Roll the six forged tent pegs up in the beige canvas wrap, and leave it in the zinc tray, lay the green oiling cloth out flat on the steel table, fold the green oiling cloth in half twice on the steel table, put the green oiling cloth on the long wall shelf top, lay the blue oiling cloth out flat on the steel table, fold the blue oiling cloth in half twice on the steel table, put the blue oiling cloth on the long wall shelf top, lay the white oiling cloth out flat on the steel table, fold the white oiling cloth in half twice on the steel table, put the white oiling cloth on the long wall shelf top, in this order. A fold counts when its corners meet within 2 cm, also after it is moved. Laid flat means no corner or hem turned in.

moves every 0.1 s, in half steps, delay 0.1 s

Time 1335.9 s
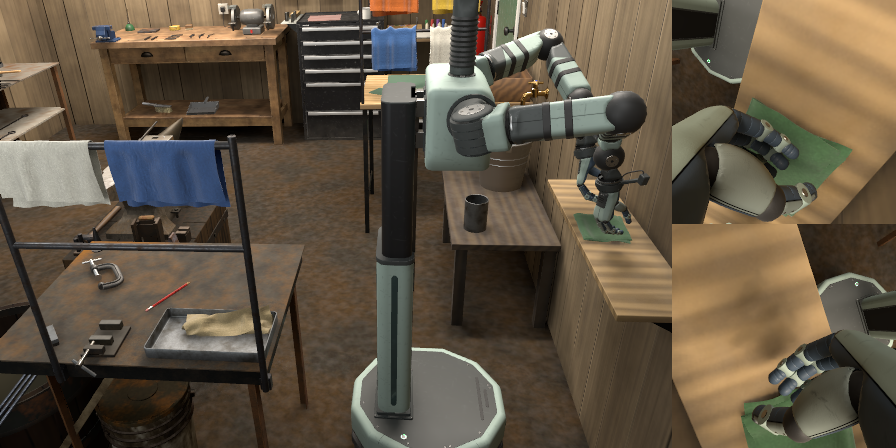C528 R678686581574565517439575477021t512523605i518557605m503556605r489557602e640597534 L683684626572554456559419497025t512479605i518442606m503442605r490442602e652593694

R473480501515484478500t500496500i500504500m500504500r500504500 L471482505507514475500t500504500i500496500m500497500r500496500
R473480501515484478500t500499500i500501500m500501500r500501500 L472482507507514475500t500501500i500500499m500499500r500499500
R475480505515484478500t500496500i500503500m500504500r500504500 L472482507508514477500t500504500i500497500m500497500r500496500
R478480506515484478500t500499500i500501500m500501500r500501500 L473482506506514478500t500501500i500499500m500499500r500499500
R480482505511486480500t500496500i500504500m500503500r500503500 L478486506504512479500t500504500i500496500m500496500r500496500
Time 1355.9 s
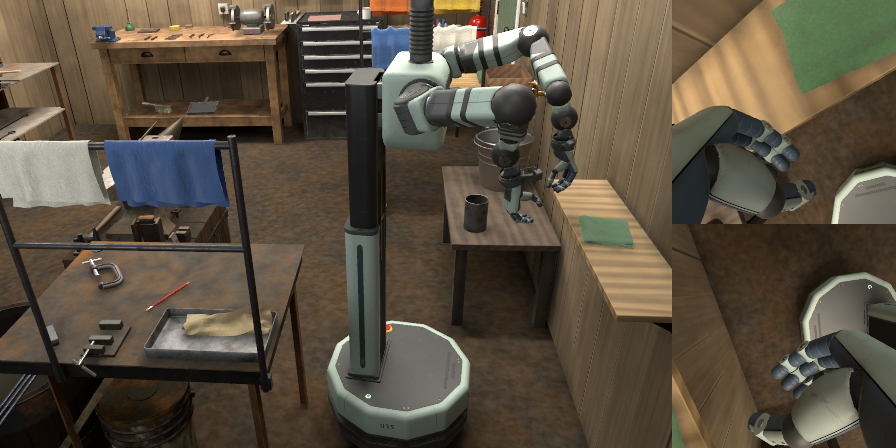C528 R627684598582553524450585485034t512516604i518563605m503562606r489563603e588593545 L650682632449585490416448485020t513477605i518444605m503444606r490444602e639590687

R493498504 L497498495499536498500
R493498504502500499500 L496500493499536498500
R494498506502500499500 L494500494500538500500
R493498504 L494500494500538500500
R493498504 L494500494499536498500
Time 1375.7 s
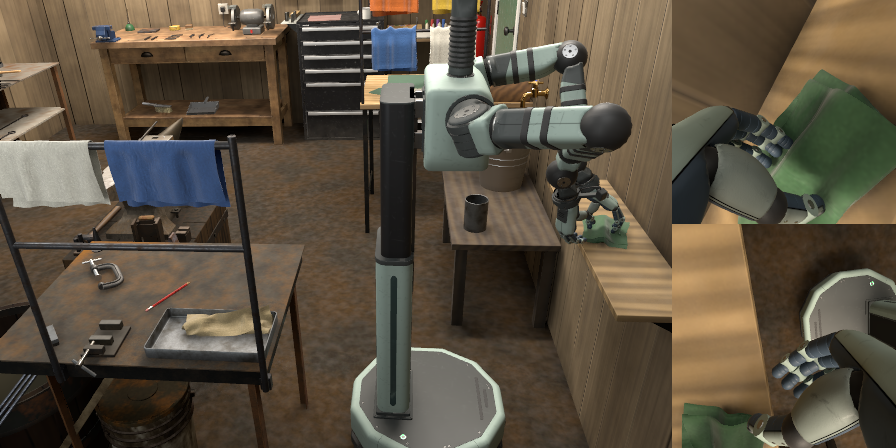C528 R652683570579550537455587479035t512516604i518564605m503563606r489564603e622594510 L676701604501600499410501543034t513478604i518434606m504430605r489429602e655595653

Lt500497499i500509498m500509499r500508500
L495502503t499503501i500506499m500507500r500510500
Lt499505502i500502501r500510500
Lt499505502i500500501m500502501r500508500
Lr500506500
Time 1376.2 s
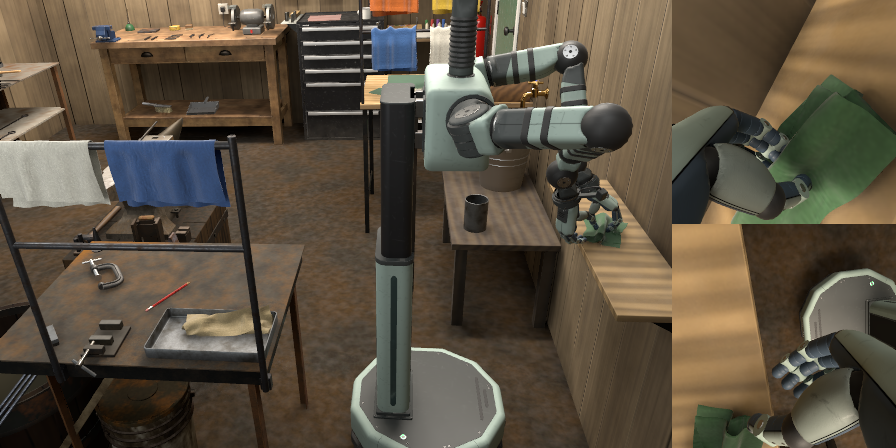C528 R652683570578550537455587479035t512516604i518564605m503563606r489564603e622594510 L676701604501600499410502543019t513473603i518443604m504440604r489440602e655595653

Li500501500m500502500r500504500
Lt500502500m500502500
Lr500502500
L497500502
L497494502t500502500i500499500
L497486502t500502501
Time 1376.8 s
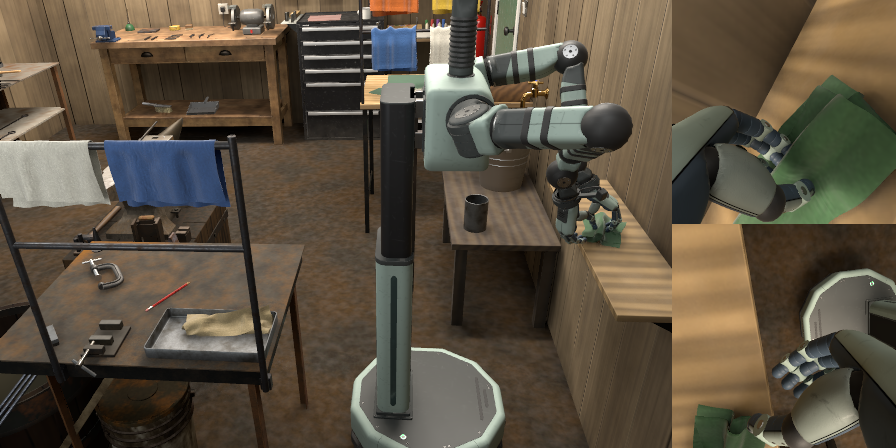C528 R652683570578550537455587479035t512516604i518564605m503563606r489564603e622594510 L676701604501600499410501543021t513476603i517444605m504442605r489447602e655595653

L497478502
L498474504
L498472504
L498472501t500505500i500496500m500496500r500492500
L498470501t500508500i500492500m500493500
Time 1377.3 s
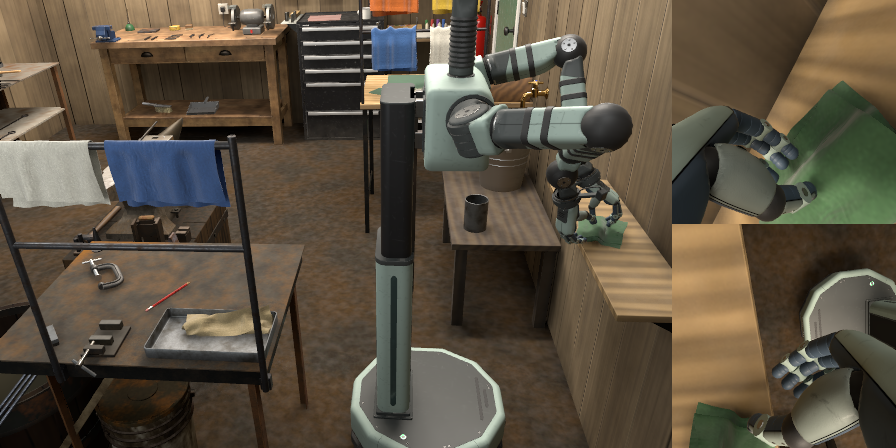C528 R652683570578550537455587479035t512516604i518564605m503563606r489564603e622594510 L676695604501600500410501543024t513478604i517443605m504442605r489447602e654589654

L499472503t500511500i500490500m500490500r500489500
L499482503t500511500i500489500m500489500r500490500
Lt500511500i500489500m500489500r500488500
Lt500508500r500489500
hold
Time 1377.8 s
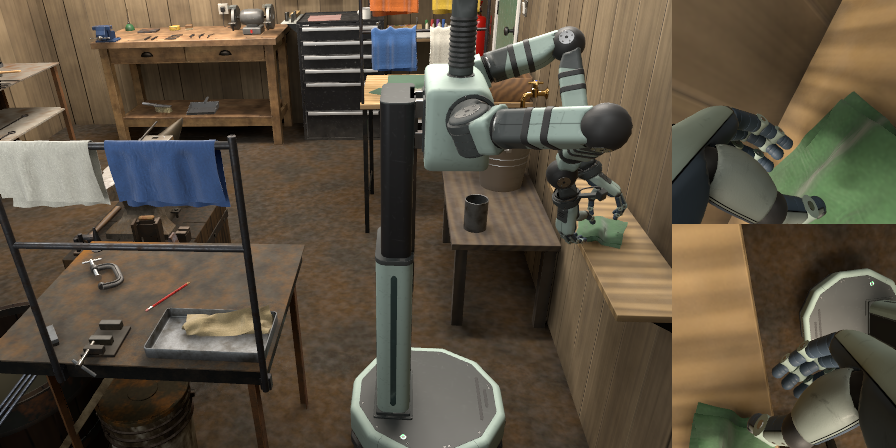C528 R652683570578550537455587479035t512516604i518564605m503563606r489564603e622594510 L676691604501600500410501543052t513492605i518428605m504428605r489432603e653586655

hold
L497498502500498500500t500501500r500498500
L497498502500494500500t500501500i500499500
L498498501499490498500t500503500i500497500m500497500r500497500
L498500501499484498500t500501500i500499500m500499500r500499500
